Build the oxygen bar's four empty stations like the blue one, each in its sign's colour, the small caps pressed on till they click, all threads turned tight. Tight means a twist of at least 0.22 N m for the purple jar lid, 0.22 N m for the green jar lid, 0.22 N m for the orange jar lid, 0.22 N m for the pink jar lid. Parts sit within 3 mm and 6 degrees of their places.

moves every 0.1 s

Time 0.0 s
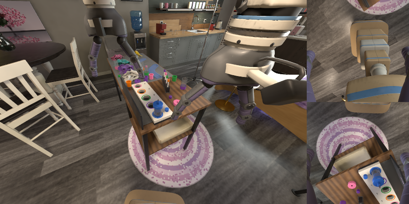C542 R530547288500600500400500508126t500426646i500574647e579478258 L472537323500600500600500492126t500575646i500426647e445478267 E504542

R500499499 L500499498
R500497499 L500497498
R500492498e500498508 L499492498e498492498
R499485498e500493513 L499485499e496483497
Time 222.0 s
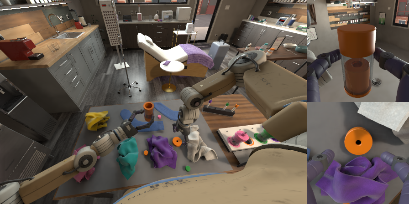C546 R537649319500600500545500411070t500457646i500543646e578545329 L492608331574501567433501574042t500529646i500470646e402593244 E478546

R499527498e501528497
R500530499e499528496
R500527498e497521497
R500520498t500505500i500495500e496514498
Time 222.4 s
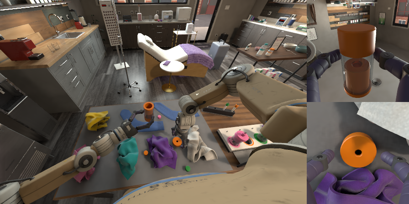C546 R537661319501600500545499411070t500457646i500543646e577556328 L492608331574501567433501574042t500529646i500470646e402594244 E478546

R500510498
R500502499t500505500i500495500
Rt500505500i500495500
Rt500505500i500495500
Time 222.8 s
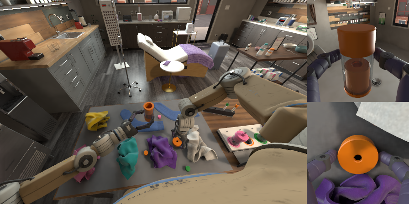C546 R537664319500600500545500411059t500462646i500538647e577557327 L492608331574501567433501574042t500529646i500470646e402594244 E478546

Rt500505500i500495500
Rt500501500i500499500
Rt500508499i500487498
Rt500516497i500475494
Rt500522494i500468490
hold
Rt500523494i500468490
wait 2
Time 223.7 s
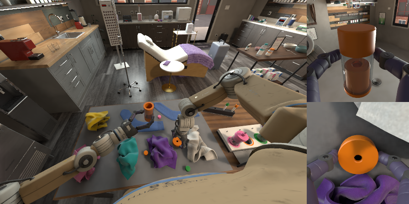C546 R537664319500600500545500411052t500466646i500534646e577557327 L492608331574501567433501574042t500529646i500470646e402594244 E478546

R499486499
R499471499
R499454499
R500441498
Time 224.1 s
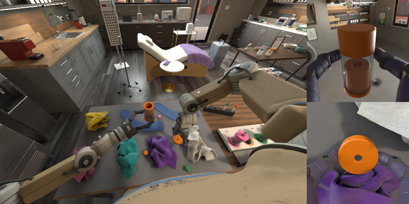C546 R537654319500600500545500411052t500466646i500534646e579551328 L492608331574501567433501574042t500529646i500470646e402594244 E478546

R500433498e509455501 Le501500501
R499431498e507453498
R497430499499496499500e506451495 Le500498503
R494430500499490499500e501446491
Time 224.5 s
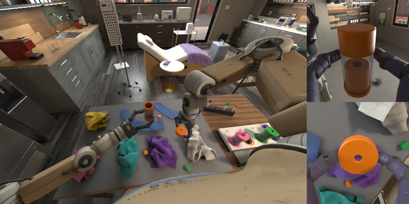C546 R537625319500600501547501412052t500466646i500534646e583531327 L492608331574501567433501574042t500529646i500470646e402593244 E478546

R486434503500478499500e493446490
R479440504500466499500e486452489
R474449505500458499500e480456488
R473459506500455499500e477465489
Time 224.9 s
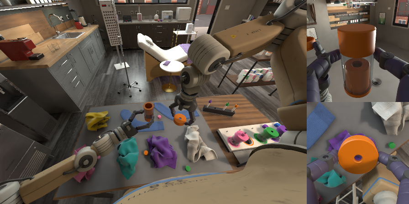C546 R531603321500600501575501433052t500466646i500534646e579511322 L492608331574501567433501574042t500529646i500470646e402593244 E478546

R473469506500455499500e477476492
R473474507500454500500e477483494
R473477507500454500500e476486495
R473480506500455500500e476487494
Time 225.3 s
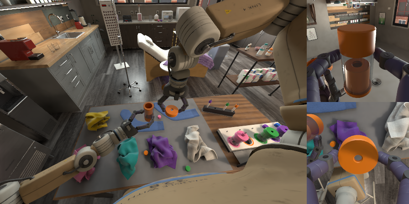C546 R518590324500600501600500501052t500466646i500534646e570502319 L492608331574501567433501574042t500529646i500470646e402593244 E478546

R473481506500454500500
R473481506501453500500
R473481506501454501500
R474483506500455501500
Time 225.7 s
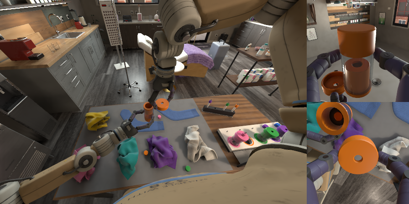C546 R507582327499600501578500562052t500466646i500534646e560497316 L492608331574501567433501574042t500529646i500470646e402593244 E478546

R475483506500456500500
R476484506500459500500
R481487504501468501500
R488491503501478501500
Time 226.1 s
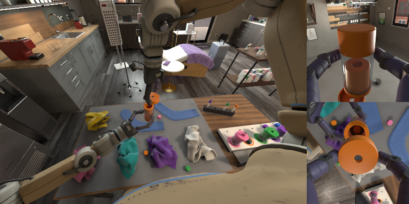C546 R497576330499600500533500595052t500466646i500534646e550493311 L492608331574501567433501574042t500529646i500470646e402593244 E478546

R495495501500489500500
R499497499500496500500
hold
hold
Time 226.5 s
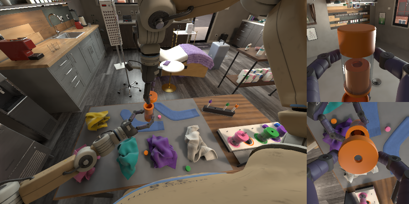C546 R496575331499600500523500597052t500466646i500534646e549492310 L492608331574501567433501574042t500529646i500470646e402593244 E478546

hold
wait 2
R502500498
hold
hold
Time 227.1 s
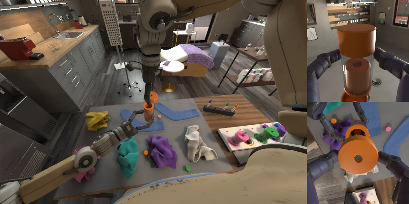C546 R496576331498600501523500597052t500466646i500534646e549492310 L492608331574501567433501574042t500529646i500470646e402593244 E478546

hold
B497498495
B490492482
B479485464
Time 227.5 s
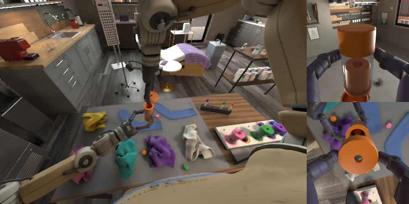C546 R497576330499600500523500597052t500466646i500534646e549492311 L493608330574500567433501574042t500529646i500470646e402593243 E478546

B469479449
B463475439
B462474437
B466477444
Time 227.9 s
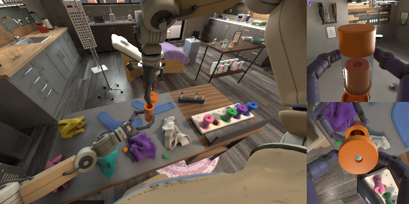C546 R496575330498600501523500597052t500466646i500534646e545492313 L492608330574501567433500574042t500529646i500470646e398593243 E478546

L495500501500500499500 B473482456
B485490475
hold
hold
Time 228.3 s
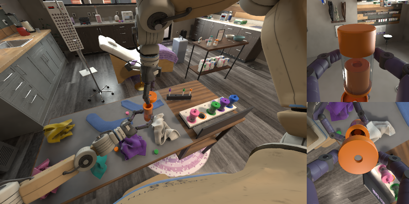C546 R495576331498600501523500597052t500466646i500534646e547493311 L491608331574500567433501574042t500529646i500470646e400593245 E478546

hold
hold
hold
hold
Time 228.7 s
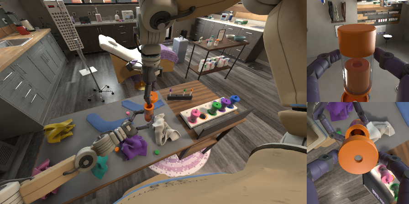C546 R496576331498600501523500597052t500466646i500534646e549492310 L492608331574500567433501574042t500529646i500470646e402593244 E478546

hold
hold
hold
hold
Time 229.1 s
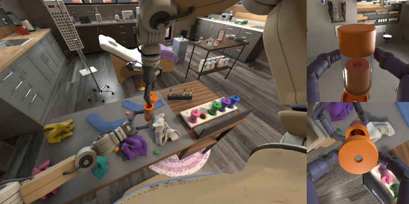C546 R496576331498600500523500597052t500466646i500534646e549493310 L492608331574500567433501574042t500529646i500470646e402593244 E478546

R498509498
R494519498501500500500
R493526499
R493526499502500500500
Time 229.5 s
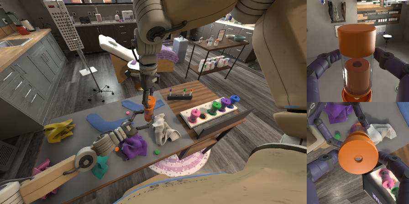C546 R494583331499600501523499597052t500466646i500534646e547496313 L492608331574500567433501574042t500529646i500470646e402593244 E478546

R496521499
R500514499
R501507499500500500500
hold
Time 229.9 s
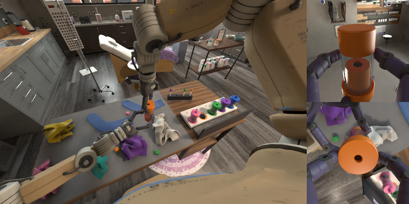C546 R493590331499600502523498597052t500466646i500534646e545500315 L492608331574500567433501574042t500529646i500470646e402593244 E478546

hold
hold
R501499498500513501500t500529490i500459484
R501499498500527501500t500530490i500457483
R501499499500541501500t500531489
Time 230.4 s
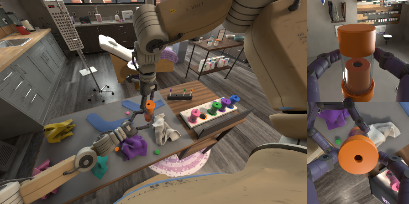C546 R493590331499600502535498594051t500466646i500534646e545501316 L492608331574500567433501574042t500529646i500470646e402593244 E478546

R501499499500551501500i500456482
R501499498500557501500
R500500498500559501500e497508504
R500499498500558501500e496502500
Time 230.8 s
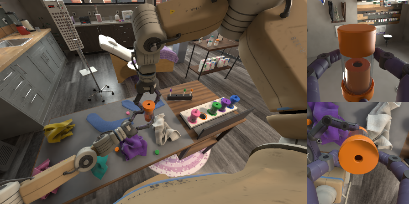C546 R493590331499600503593500537051t500467645i500534646e545504318 L492608331574500567433501574042t500529646i500470646e402593244 E478546

R500499498500559501500
R501499498501558501500e496501499
R501500499501557502500e497500499
R501499499500558502500e497498498
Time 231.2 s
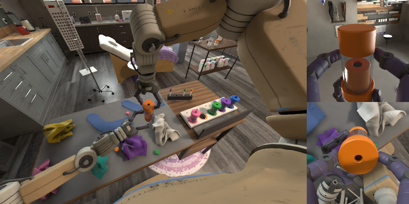C546 R493590331500600504594501465051t500467645i500534646e545504318 L492608331574500567433501574042t500529646i500470646e402593244 E478546

R500499498500558502500
R500499498500558501500e495502500
R501499498500557501500e496499498
R501499499500559501500e497500499
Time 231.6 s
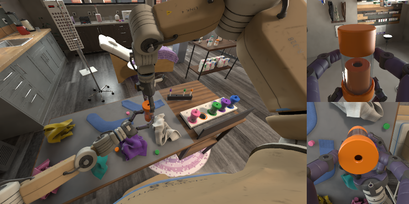C546 R493590331501600503528503404051t500467645i500534646e544504317 L492608331574500567433501574042t500529646i500470646e402593244 E478546

R501500498500559502500e498501500
R500499499500559502500
R501499499500558501500e498502500
R500499499500558501500e498501500
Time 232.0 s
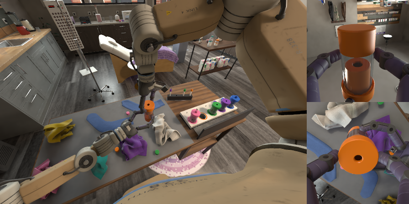C546 R493590331501600502447502415051t500467645i500534646e544504318 L492608331574500567433501574042t500529646i500470646e402593244 E478546

R500499498500558501500e498500500
R500499498500558502500e500503502
R501500498500559502500e500502501
R501499499500559502500
